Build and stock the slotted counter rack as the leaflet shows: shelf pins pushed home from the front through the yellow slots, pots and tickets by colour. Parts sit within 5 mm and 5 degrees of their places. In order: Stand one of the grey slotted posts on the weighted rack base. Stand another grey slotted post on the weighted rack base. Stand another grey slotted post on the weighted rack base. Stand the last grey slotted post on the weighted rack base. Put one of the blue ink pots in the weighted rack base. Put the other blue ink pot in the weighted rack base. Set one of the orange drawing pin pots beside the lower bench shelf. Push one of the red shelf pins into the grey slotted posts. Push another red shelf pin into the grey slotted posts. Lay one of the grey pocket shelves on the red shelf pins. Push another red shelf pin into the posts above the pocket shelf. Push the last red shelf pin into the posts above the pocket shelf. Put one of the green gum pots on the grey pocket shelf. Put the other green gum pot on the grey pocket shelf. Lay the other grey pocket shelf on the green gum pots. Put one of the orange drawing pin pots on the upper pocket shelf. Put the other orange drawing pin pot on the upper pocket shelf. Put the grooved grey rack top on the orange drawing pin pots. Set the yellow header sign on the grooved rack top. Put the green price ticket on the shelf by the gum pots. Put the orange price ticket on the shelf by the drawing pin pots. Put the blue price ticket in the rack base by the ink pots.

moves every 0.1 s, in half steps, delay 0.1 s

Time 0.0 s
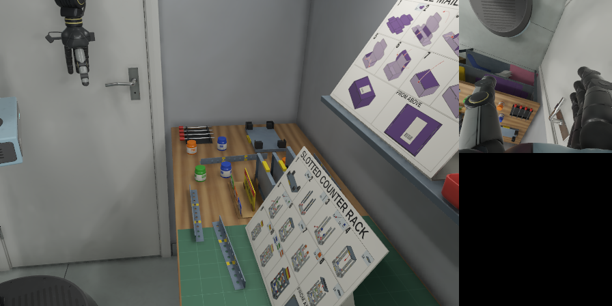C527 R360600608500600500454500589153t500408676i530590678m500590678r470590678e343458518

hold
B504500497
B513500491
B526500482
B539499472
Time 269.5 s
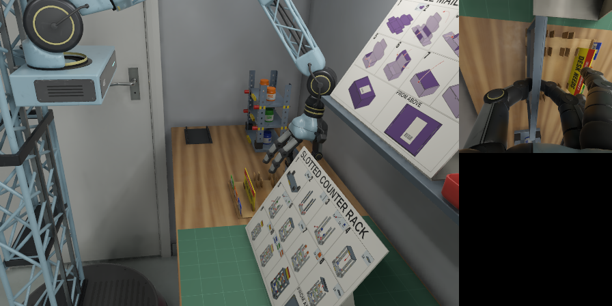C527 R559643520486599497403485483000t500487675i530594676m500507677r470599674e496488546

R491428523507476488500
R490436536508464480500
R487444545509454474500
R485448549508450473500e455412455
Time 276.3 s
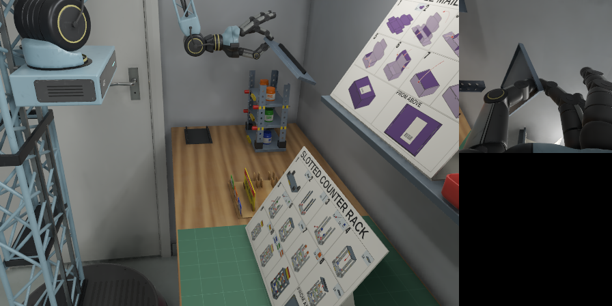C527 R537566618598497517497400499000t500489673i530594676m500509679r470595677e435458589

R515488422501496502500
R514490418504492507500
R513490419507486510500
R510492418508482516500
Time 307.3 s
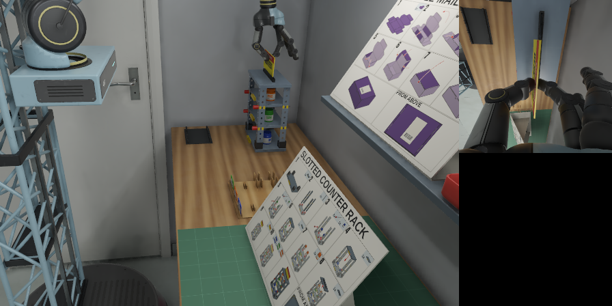C527 R540580622510599500598490515000t500489675i530595677m500508678r470595676e461447553

R510500554
R506498523
hold
hold
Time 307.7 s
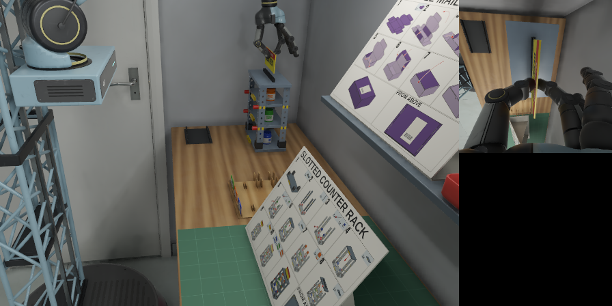C527 R541580632511599501598489515000t500489675i530595677m500508678r470595676e463453560

R499500498
hold
R498502501499500498500
R498506501495500496500
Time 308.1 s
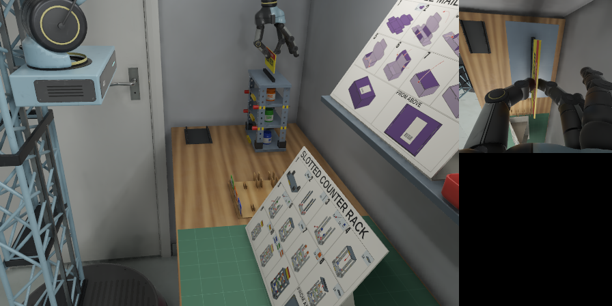C527 R541580632511599501598489515000t500489675i530595677m500508678r470595676e463453560

R498512504489498495500
R496518505488498493500
R496518505
R498518501496500498500
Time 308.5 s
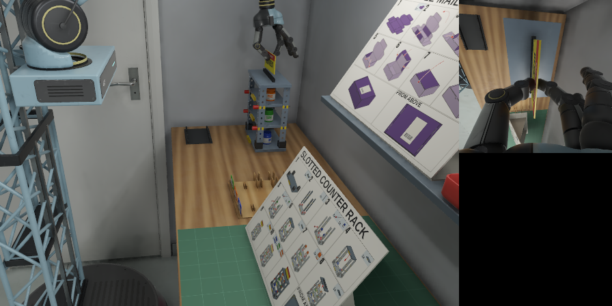C527 R541583633515599495598486517000t500489675i530595677m500508678r470595676e461455565

R501512502
R499510506
R497506507503500501500
R498502504
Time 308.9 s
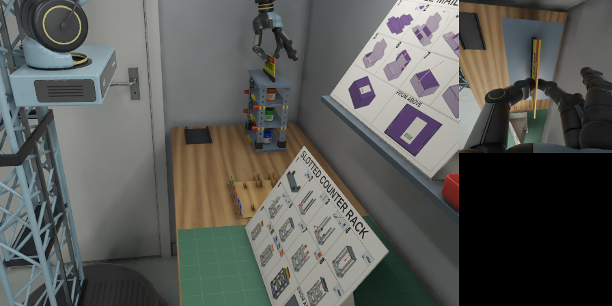C527 R541586634515599495598487517000t500489675i530595677m500508678r470595676e462457566

R500502500506500501500
R500504500506500501500
R499504496507500500500
R501502494508500502500
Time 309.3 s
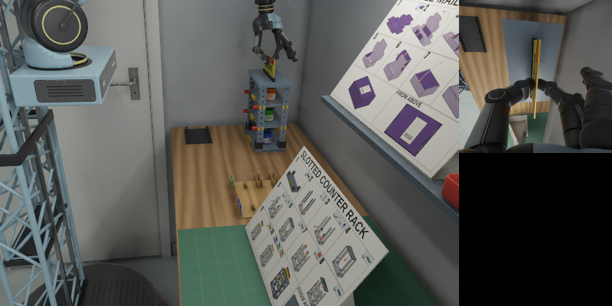C527 R541586634514599497598487516000t500489675i530595677m500508678r470595676e462456565

hold
R501502497504500502500
hold
hold
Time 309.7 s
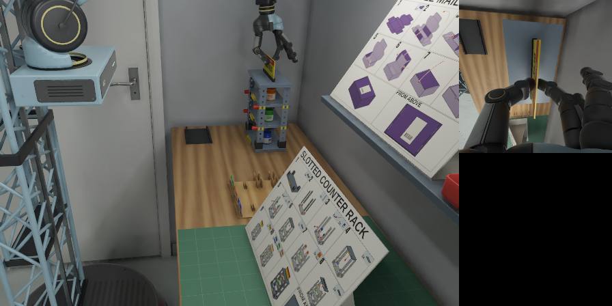C527 R541587633513599501598487516000t500489675i530595677m500508678r470595676e463455563

hold
R500502500
R500504500
R501506497
R501508497
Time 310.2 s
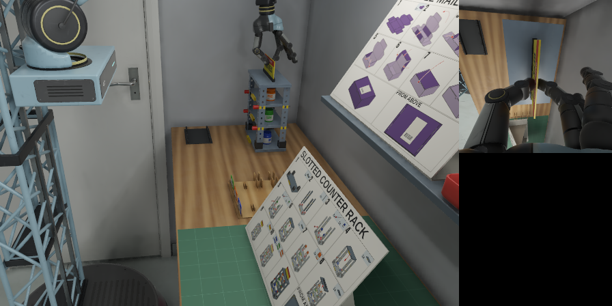C527 R541587633513599501598487516000t500489675i530595677m500508678r470595676e463456563

R501508497
R501506497
hold
hold
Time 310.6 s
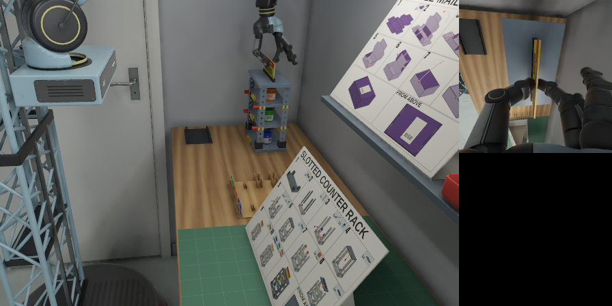C527 R541589633513599501598487516000t500489675i530595677m500508678r470595676e464456563

hold
Rt500516493m500473486
Rt500505498m500490496
R500498500t500499500m500500501
Rm500501500
Rt500500499
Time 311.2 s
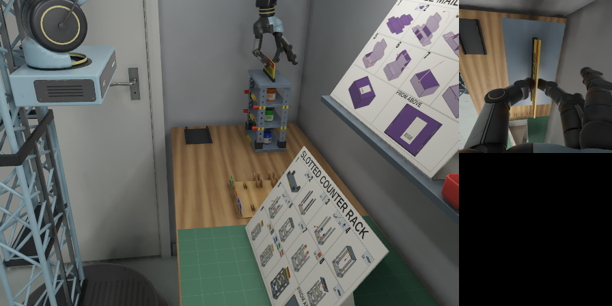C527 R541588633513599501598487516000t500487675i530595677m500510679r470595676e464456563

Rt500500499m500500499
Rt500497500m500502499
Rt500492500i500510495m500508499r500510495
Rt500491500i500517491m500509499r500519489
R499492498t500495500i500521487m500506500r500520488
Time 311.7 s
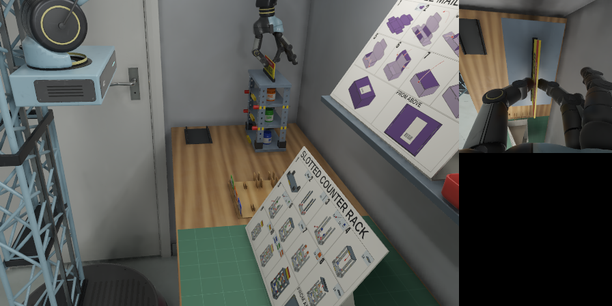C527 R541589633513599501598487516006t500484675i530597676m500513678r470597675e464456563

R499484498t500499501i500518487m500502501r500518488
R500470500i500512491r500511492
R500460500i500508493r500507494
R500456500r500504496
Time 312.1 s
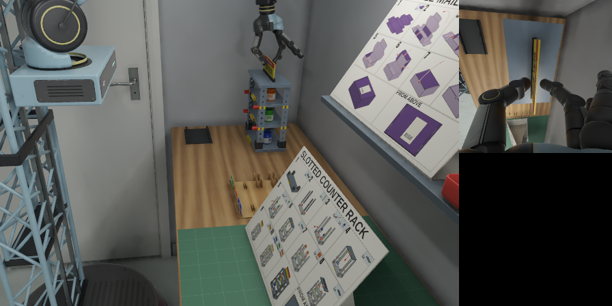C527 R541584633513599501598487516017t500479676i530622660m500519678r470621660e462454561

R499458498i500502498
R499468498i500505496
R500480500i500505496r500501499
R500492500
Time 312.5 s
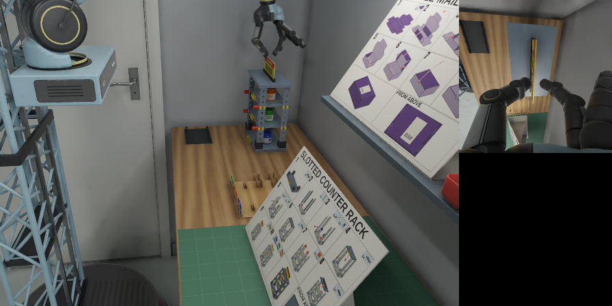C527 R541577633513599501598487516016t500480676i530623658m500519678r470624657e460451560

hold
Ri500501499
hold
B499500500
B492500500
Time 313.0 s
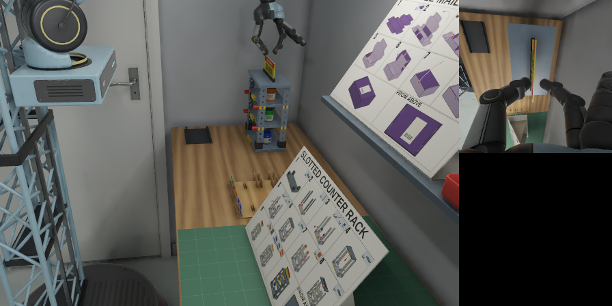C527 R541576633513599501598487516016t500480676i530623658m500519678r470624657e460451560

B479500500
R496496498 B464500501
B452500503
B443500503
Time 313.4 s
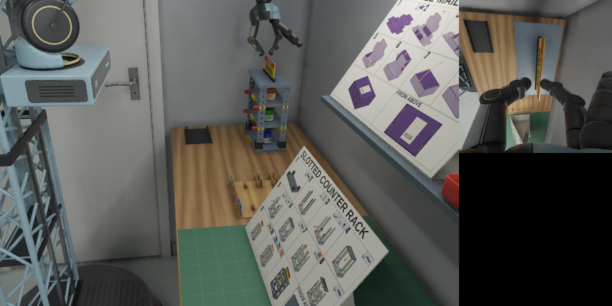C527 R534577631512599501598488515016t500480676i530623658m500519678r470624657e453451558

B437500502
B435500501
B436500501
B442500501
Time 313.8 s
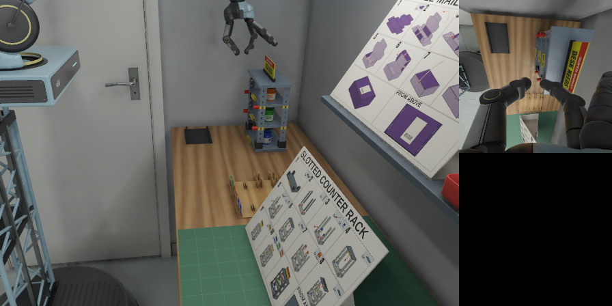C527 R506576627513599501598487516016t500480676i530623658m500519678r470624657e422451554

B450500501
B462500500
B476500500
R504502499500500500500
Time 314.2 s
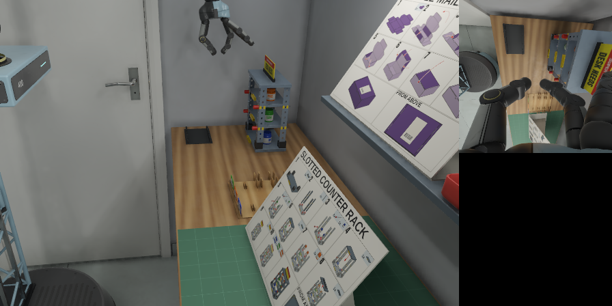C527 R488576625513599501598487516016t500480676i530623658m500519678r470624657e408451552

hold
R503502501
hold
hold
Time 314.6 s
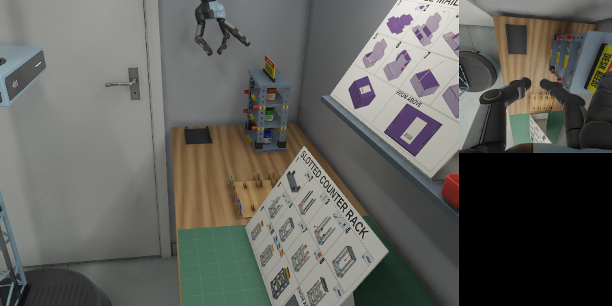C527 R486576625513599501598487516016t500480676i530623658m500519678r470624657e405451552

hold
hold
hold
hold
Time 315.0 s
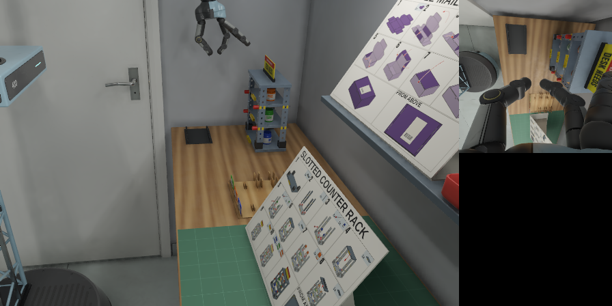C527 R486576625513599501598487516016t500480676i530623658m500519678r470624657e406451551

hold
R500508490503506498500t500499500
R502520474508512497500t500496500m500504500
R505542451517526493500t500492500m500507500
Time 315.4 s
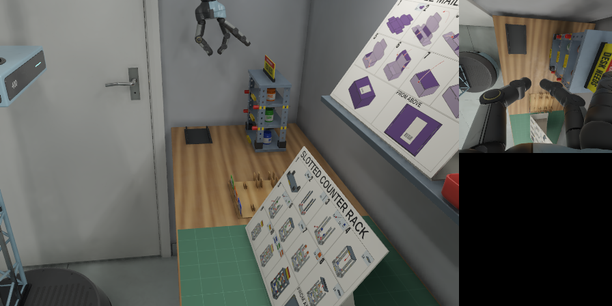C527 R486577623514599502598486513016t500479676i530623658m500519678r470624657e405450550

R508562429525538490500t500490500m500510500
R507580411531548489500t500489500m500511500
R506586402534552486500t500488500m500511500
R506590399535556484500t500490500m500510500
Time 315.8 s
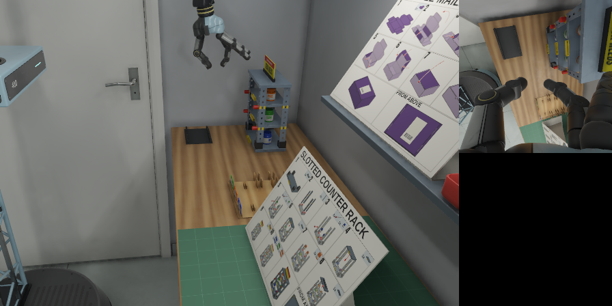C527 R488588612521597512597481488035t500470676i530623658m500528678r470624657e405447545

R506592399535556484500
R508594401534556482500
R508596398533556480500
R506594399530554477500
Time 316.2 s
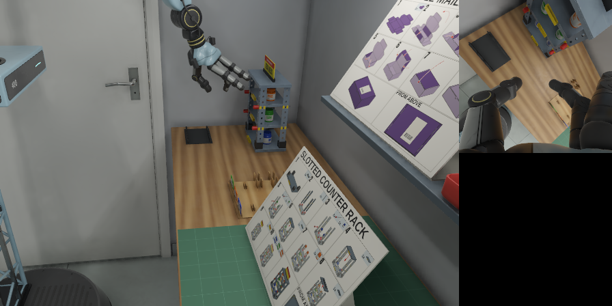C527 R490609589541588524579479443055t500461676i530623658m500538678r470624657e411450542

R505594400528550476500
R507592403525546473500e569582516
R508592405523542473500e572598524
R505588415521536471500e572610521
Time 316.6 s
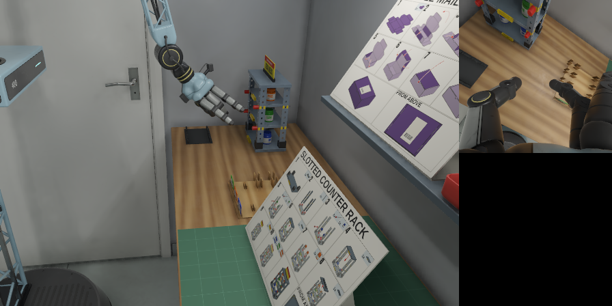C527 R492627569562575522551482416055t500460676i530623658m500538678r470624657e425465543

R505580419519530470500
R505576422516526470500
R504572427515520468500
R504570432513516469500
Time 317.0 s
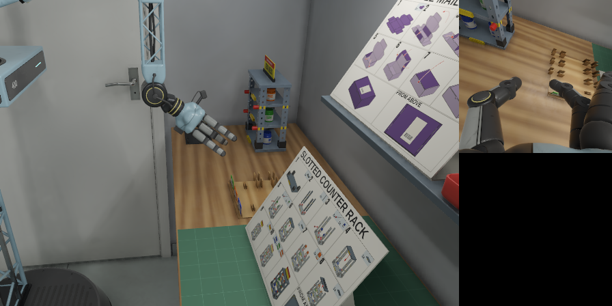C527 R494643553579559516530486406055t500460676i530623658m500538678r470624657e439489543

R505566436513514469500e553640496
R508564437515512468500
R506564441514510467500
R505558443511508471500
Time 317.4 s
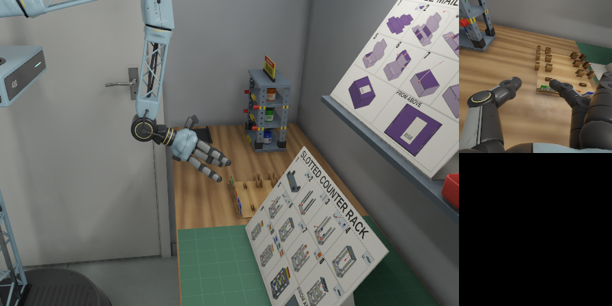C527 R495655540591540513518490402055t500460676i530623658m500538678r470624657e449516541

R501546456509504477500
R501528473506502484500
R499514488503502491500
hold
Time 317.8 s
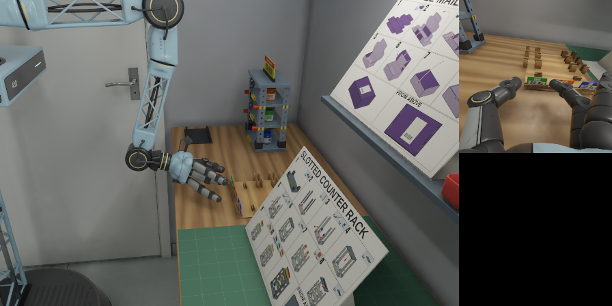C527 R496663532595527512514493401055t500460676i530623658m500538678r470624657e452530537

hold
R500500500
R502502499
R504506499
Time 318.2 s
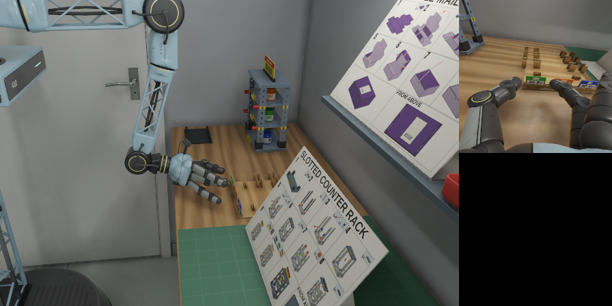C527 R496663532596526511514493401055t500460676i530623658m500538678r470624657e452532537

R510508500
R514512500499500498500
R520514501e499514503
R523518501e501518504
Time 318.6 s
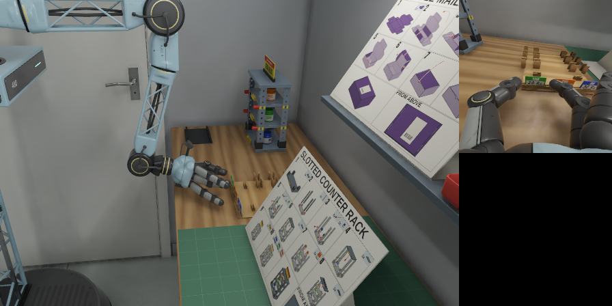C527 R499666532596525511513493401055t500460676i530623658m500538678r470624657e452535537

R526514502502500499500e500516500
R523508501
R517504500
R511502502
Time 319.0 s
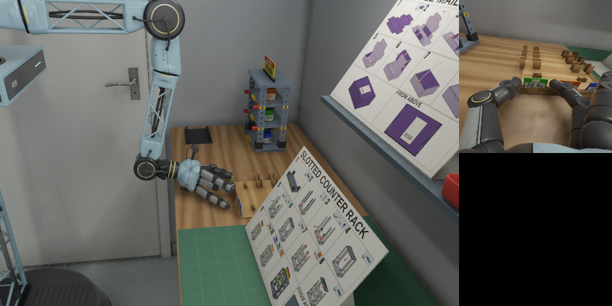C527 R503668532596524511513493401054t500460676i530623658m500538678r470624657e452537537

R507500500
hold
hold
R503500501t500503499m500499500
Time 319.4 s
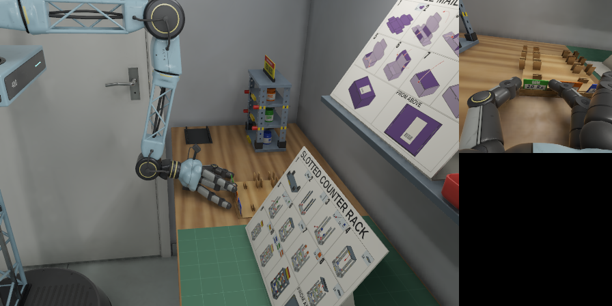C527 R504668533596524511513493401053t500460676i530623658m500536678r470624657e452537537

Rt500506499m500496500
Rt500505500m500496500
Rt500501500m500501500
Ri500501499m500499500r500499502
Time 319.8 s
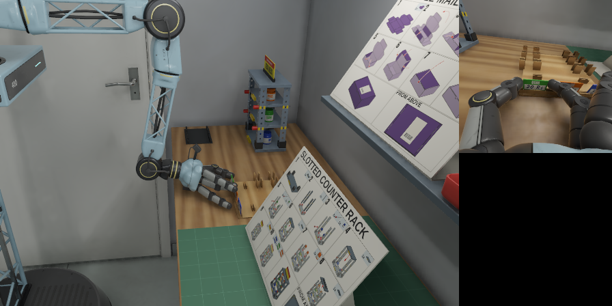C527 R504668533596524511513493401048t500463676i530623658m500534678r470624657e452537537

Ri500499500m500499500r500498502
Rr500497503
Rr500497503
Ri500503497
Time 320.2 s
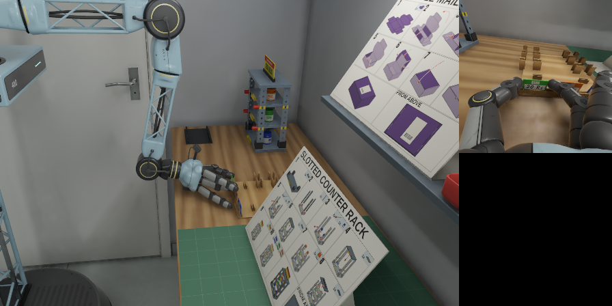C527 R504668533596524511513493401049t500463676i530618663m500534678r470622659e452537537

R500498500
R500494500r500500499
R499486498
R493478497
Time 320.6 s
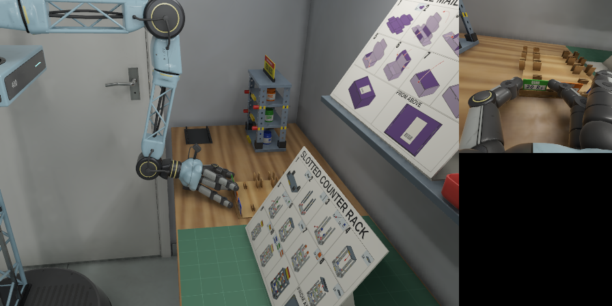C527 R504667533596524511513493401049t500463676i530617664m500534678r470620661e452536537

R486470500
R476462511
R475458531
R484460562e483460536
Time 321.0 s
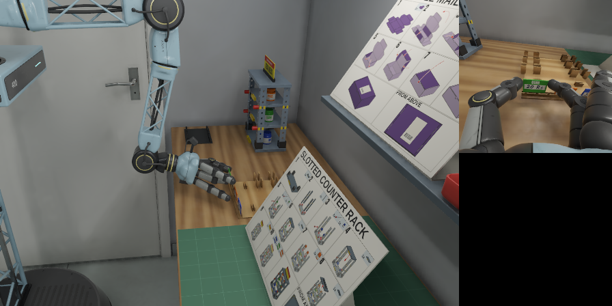C527 R500659535596525512514493401049t500463676i530617664m500534678r470617664e451528538

R495468588502502499500e478462549
R509472613503502501500
R518474626
R522474635503500501500
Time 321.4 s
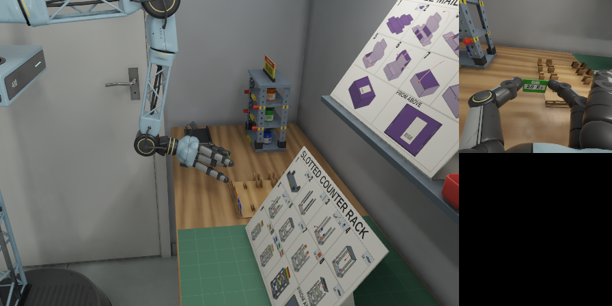C527 R501653556596524511513494401049t500463676i530617664m500534678r470617664e447521547

R521476638504500502500e468472553
R523476637
R522476632503500501500
R520474634503500501500
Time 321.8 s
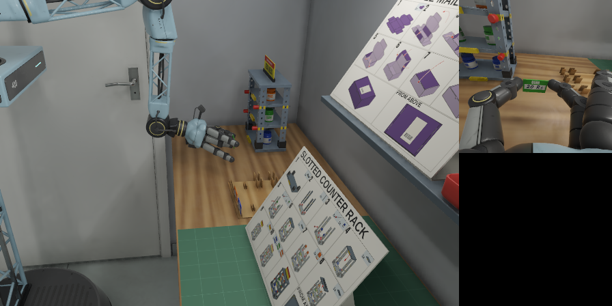C527 R506649584596525511512497401049t500463676i530617664m500534678r470617664e441517558

R522472640504500502500
R523472644
R523474637504500502500
R519478617e472504541
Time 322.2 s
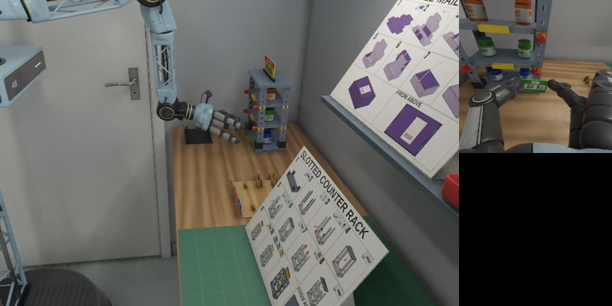C527 R510643612596525511511499401049t500463676i530617664m500534678r470617664e435517566

R516482595
R510486568
R505492543
R504496517
